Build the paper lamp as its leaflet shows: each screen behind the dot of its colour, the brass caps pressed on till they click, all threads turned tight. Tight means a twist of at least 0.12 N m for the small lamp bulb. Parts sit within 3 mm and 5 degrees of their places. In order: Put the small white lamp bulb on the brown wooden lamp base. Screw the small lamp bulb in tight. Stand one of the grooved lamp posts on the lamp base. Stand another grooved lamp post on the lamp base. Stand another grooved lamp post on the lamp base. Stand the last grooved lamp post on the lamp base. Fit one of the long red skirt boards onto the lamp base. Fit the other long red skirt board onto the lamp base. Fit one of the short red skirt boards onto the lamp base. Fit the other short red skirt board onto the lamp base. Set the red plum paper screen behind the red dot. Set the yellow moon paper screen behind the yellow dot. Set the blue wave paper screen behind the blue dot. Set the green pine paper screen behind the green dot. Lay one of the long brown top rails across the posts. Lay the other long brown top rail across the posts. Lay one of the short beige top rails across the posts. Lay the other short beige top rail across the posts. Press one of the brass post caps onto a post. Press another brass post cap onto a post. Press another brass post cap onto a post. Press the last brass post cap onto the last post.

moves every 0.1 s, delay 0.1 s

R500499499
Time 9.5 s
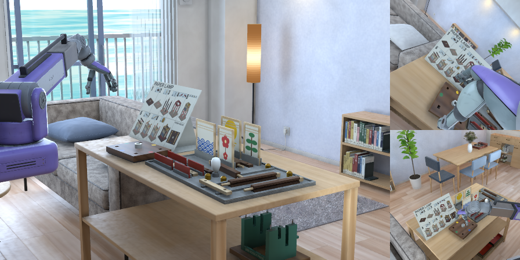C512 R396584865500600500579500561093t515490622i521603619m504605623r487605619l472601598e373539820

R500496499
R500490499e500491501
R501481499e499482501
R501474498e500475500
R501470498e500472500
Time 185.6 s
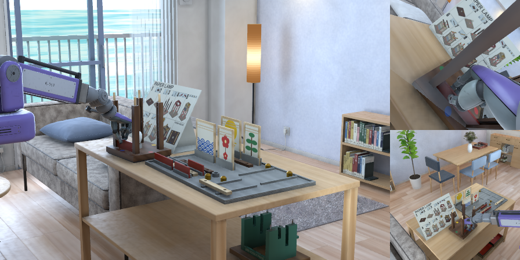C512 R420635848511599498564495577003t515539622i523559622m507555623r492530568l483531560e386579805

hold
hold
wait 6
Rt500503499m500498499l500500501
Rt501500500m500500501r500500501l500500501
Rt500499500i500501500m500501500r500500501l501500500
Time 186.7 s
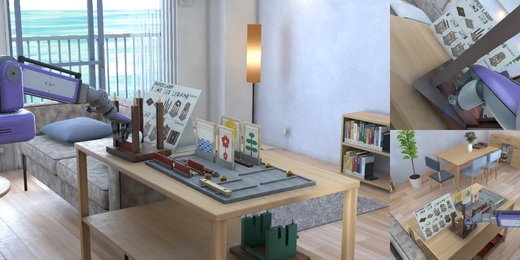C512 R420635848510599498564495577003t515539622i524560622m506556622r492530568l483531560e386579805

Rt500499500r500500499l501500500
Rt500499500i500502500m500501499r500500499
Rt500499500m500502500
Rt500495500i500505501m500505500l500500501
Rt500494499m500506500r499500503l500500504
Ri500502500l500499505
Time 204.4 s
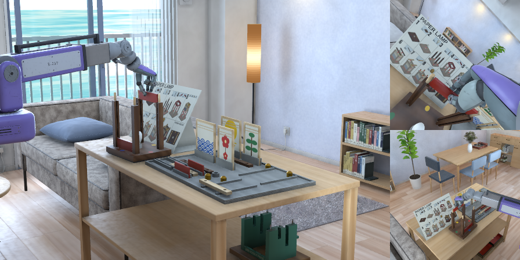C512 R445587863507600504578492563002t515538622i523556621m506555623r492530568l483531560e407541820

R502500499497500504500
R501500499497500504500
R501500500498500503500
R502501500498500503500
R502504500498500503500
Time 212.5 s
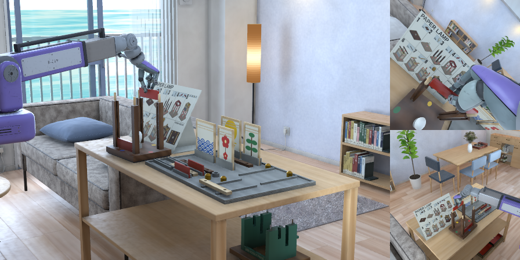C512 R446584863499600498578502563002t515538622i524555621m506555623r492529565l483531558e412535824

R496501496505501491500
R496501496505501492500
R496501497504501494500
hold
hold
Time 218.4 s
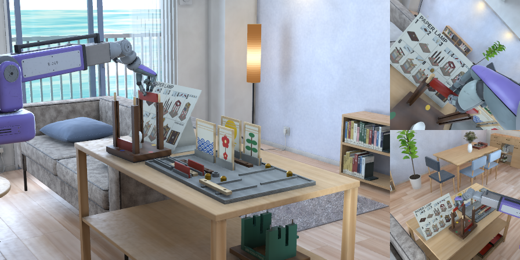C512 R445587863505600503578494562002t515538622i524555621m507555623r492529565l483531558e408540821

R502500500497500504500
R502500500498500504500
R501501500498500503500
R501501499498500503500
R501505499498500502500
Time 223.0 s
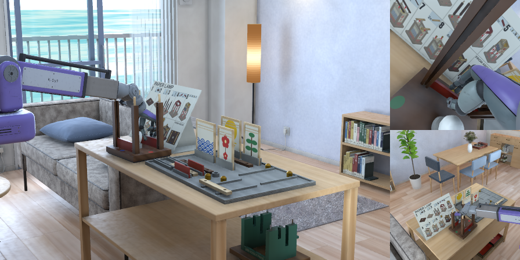C512 R446635863496600496581506559017t515531622i524563623m506564623r492531578l482532570e413578826

R500456499501499500500
R500449499
R500445498500498500500
R500442498
R500441498500498500500
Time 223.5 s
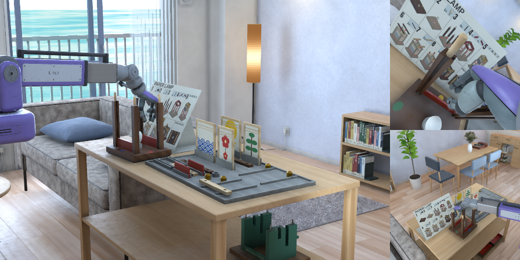C512 R446612863496600497579505561017t515531622i524563623m506564623r492531578l482532570e413561825

R501440498
R502442496
R504446492i500501500m500501500
R509454483t500499500i500502500m500502500
R514463474
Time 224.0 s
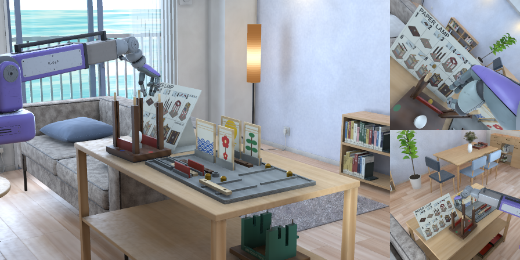C512 R447585862496600497579505562018t515531622i524564623m506564623r492531578l482532570e414538824

R521474463500501500500i500501500
R524483456501501499500
R527496453
R527506452500501499500
R526517453
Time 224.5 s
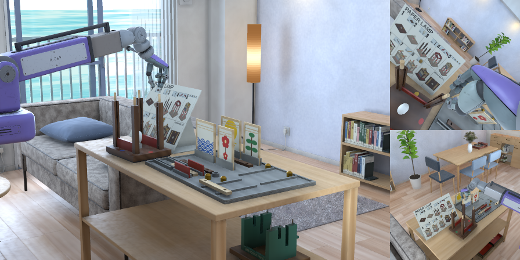C512 R459576843497600498579503561020t515530622i524565623m506565623r492531578l482532570e421529809

R525525455500501499500
R524531456
R523534457501501499500
R523535458
R523536459500501499500
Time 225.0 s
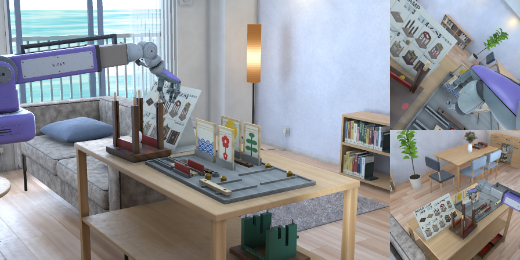C512 R471590822498600499580502560020t515530622i524565623m506565623r492531578l482532570e430540790

R523536459500501499500
R523535459500501499500
R523536458500501499500
R523536459500501499500
R522535459500501499500
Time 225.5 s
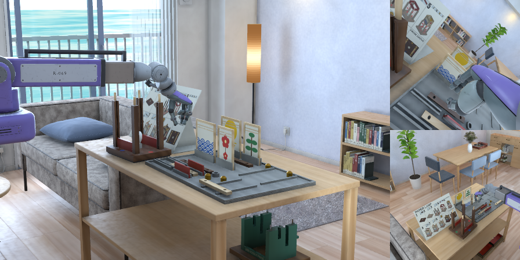C512 R483609802499600500581501559020t515530622i524565623m506565623r492531578l482532570e439555774

R522535460500501499500
R520534464500501499500
R517534468
R513532475500501499500
R509528483
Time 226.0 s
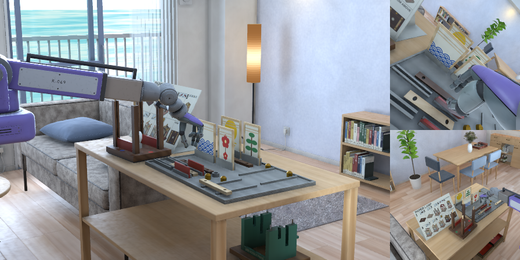C512 R493626784499600500582500558020t515530622i524565623m506565623r492531578l482532570e448570759

R504517491
hold
hold
hold
hold
hold
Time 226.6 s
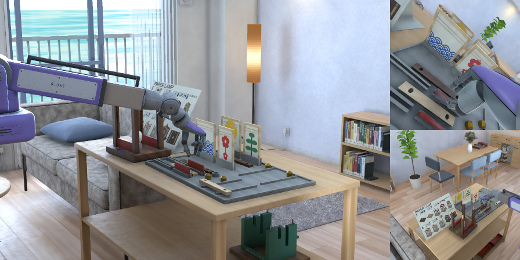C512 R495632781500600500582500557020t515530622i524565623m506565623r492531578l482532570e450576756

hold
R500500500
hold
hold
R499499500
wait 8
R500508500
R500517500
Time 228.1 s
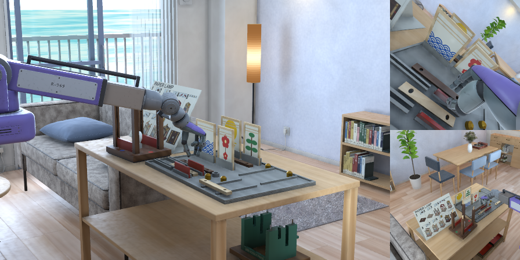C512 R495632782500600500582500557020t515530622i524565623m506565623r492531578l482532570e450577756

R500523500
R499520499
R499513499
hold
hold
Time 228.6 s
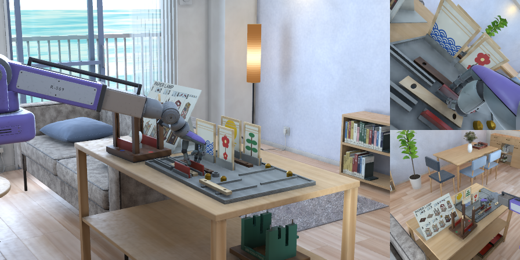C512 R495641782500600500582500557020t515530622i524565623m506565623r492531578l482532570e451584756

Rt500503500i500498500m500497500
Rt500506500i500495500m500494500
Ri500495499
Rt500505500i500495499m500494500
Rt500505500m500494500
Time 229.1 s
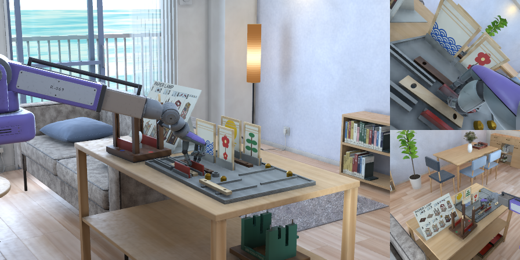C512 R495641782500600500582500557011t515535622i524561623m506561623r492531578l482532570e451584756

Rt500505500i500499500m500494500
Rt500505499m500494499
Rt500500499i500499500m500499499
Ri500496499
Ri500495499
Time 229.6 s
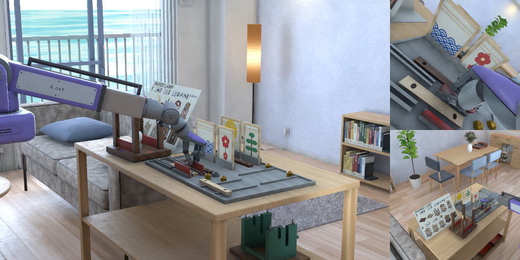C512 R495641782500600500582500557004t515538623i524559622m506556624r492531578l482532570e451584756

Ri500495499
Rt501505499i499500500m500497499
Rt501510497i499498500m500495498r500499497l501500498
Rt502514495i498496499m500493497r500499496l502499496
Rr500499496
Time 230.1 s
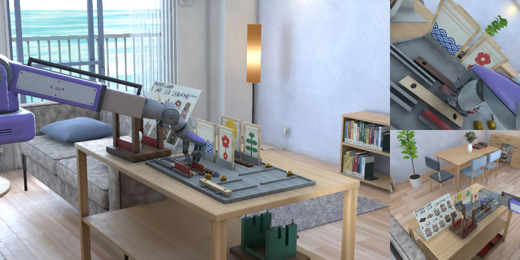C512 R495641782500600500582500557003t515538622i524556622m506555623r492531578l482532570e451584756

Ri499494498r500499496l502499496
Rt501512495m499493497r500499496l501499496
Rr500499496l501499496
Rr500499496l501499496
Ri499495499r500499496l501500497
Rt501510496i499496499m499494497r500499496
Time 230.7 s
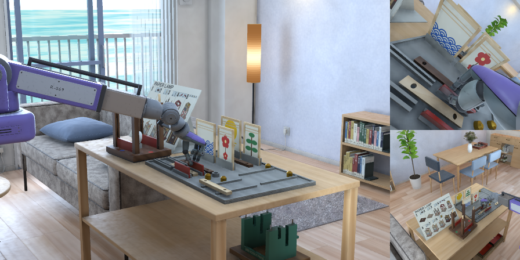C512 R495641782500600500582500557001t515539622i524556621m506555623r492529571l484530562e451584756

Rt501509497r500499496l500500498
Rt500508497i499497499m500495498r500499496l500501499
Rr500500497l500501499
Rt500508497m500496498
Ri500498499l500500501
Rt500507497r499501499l500500502
R499497500
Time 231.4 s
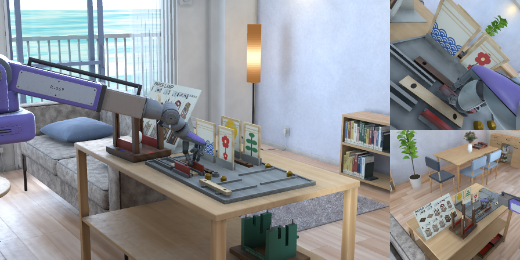C512 R495641782500600500582500557002t515538622i523556621m507555623r492528566l483531558e451584756

R498489502500502500500t500507498l501500502
R495478506500503500500r500501499
R491470511500506501500l501500502
R487466517499508501500r500500499
R482464523499511501500
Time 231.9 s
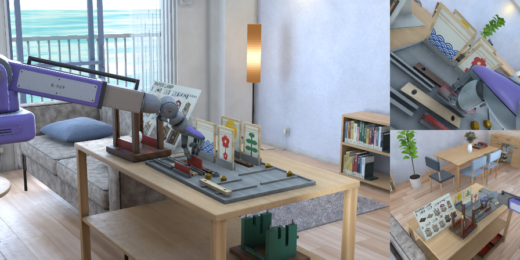C512 R493634784500600500584500554002t515538622i524556621m506555623r492529567l483531559e448578758

R479462528499513501500
R477460531499515502500
R477459532499515502500
R477459532499515502500
R476459532499515502500
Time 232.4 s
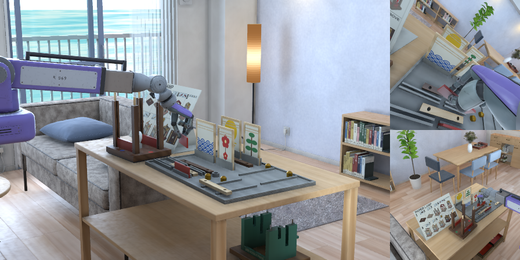C512 R483616797497600499594503534002t515538622i524556621m506555623r492529567l483531560e437562774

R476459531499515502500
R476459532500516502500
R476459532500516502500
R477460532500515503500
R477459532500515503500
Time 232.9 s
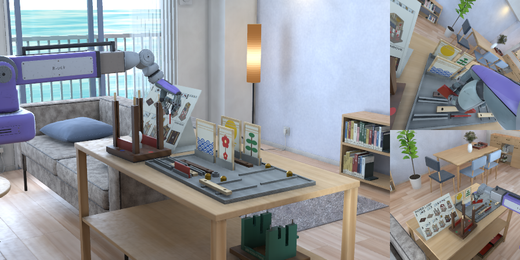C512 R471596813494600499600506508002t515538622i524556621m506555623r492529567l483531560e427545793

R477459532500515503500
R476460531500515503500
R476463532500515503500
R475468534500516503500
R475475535500517503500
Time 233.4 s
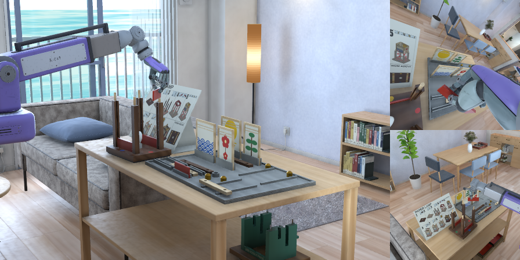C512 R459577829490600501598510482002t515538622i524556621m506555623r492529567l483531560e419528812

R473483537500518503500
R472490538500518503500
R471494539501518503500
R471497538501519503500
R471498538502519503500
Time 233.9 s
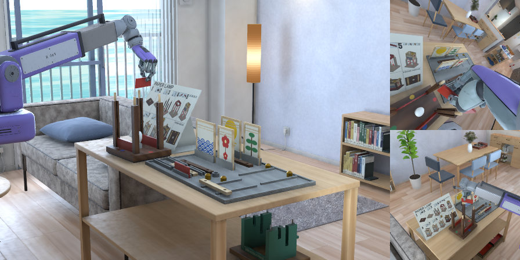C512 R446569848488599505587513453002t515538622i524556621m506555623r492529567l483531560e412520834

R472500537502518503500
R474502534501516503500
R477505529501515503500
R483509522501511502500i500499500r499500499l500501502
R489512514501507501500
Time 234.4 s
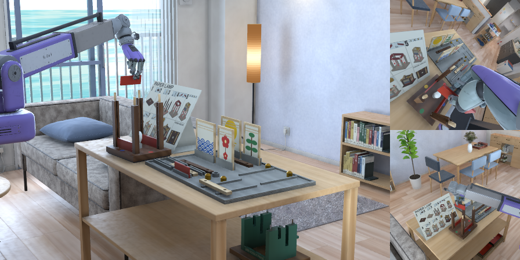C512 R432570866486598511569517430002t515538622i524556621m506555623r492529567l483530560e405520855

R494509506501504501500
hold
hold
hold
hold
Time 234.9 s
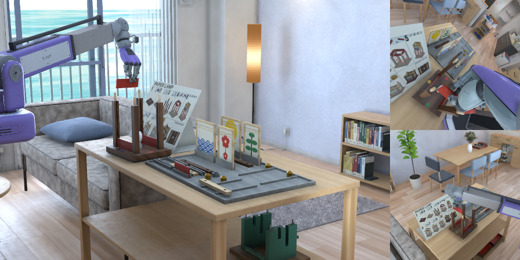C512 R429573870486598513564519425002t515538622i524556622m506555623r492529568l482531560e404523859

hold
R500498498
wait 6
R501506498501500501500
R502513497502499502500
R502520496503499501500
R501522497
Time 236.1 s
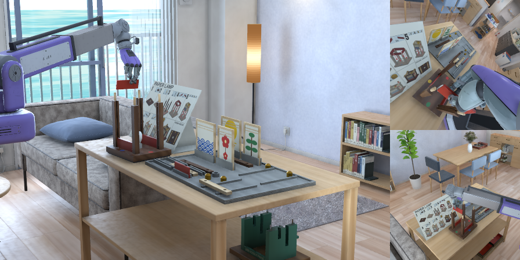C512 R429576869484598514564521426002t515538622i524556622m506555623r492529568l482531560e405524858

R500520498
R500515499
R499508498
hold
R500499499
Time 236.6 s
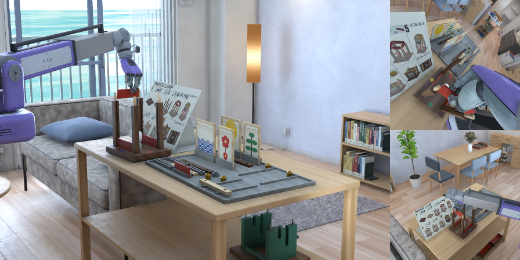C512 R430584869484598515564522426002t515538622i524556622m506555623r492529568l482531560e405532857

R500499499
hold
hold
Rt501507497r500500499l501500501
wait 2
R499499499
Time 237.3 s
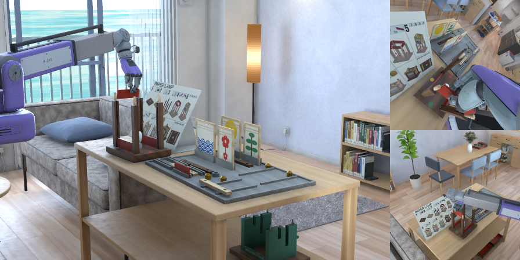C512 R430585869484598515564522426002t515538622i524557622m506555623r492529568l483531560e405532857

R498500499
R498501499
R499501499
hold
hold
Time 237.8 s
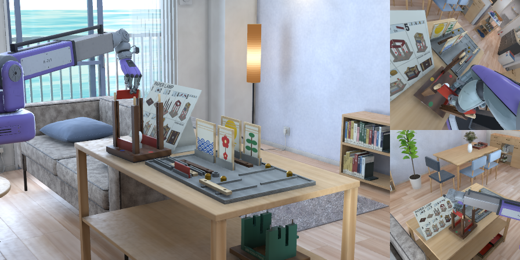C512 R429585869484598515564522426002t515538622i524557622m506555623r492529568l483531560e405533857

R501499497
hold
R501500497
hold
R500500498
R499500499
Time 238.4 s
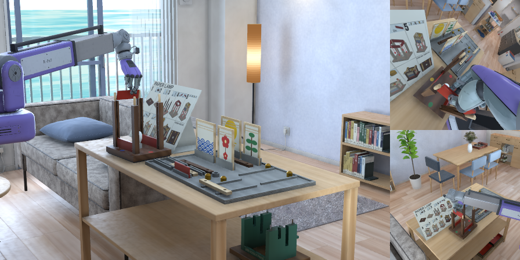C512 R429586869484598515564522427002t515538622i524557622m506555623r492529568l483531560e405533857

hold
hold
hold
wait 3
R501499499500501501500
hold
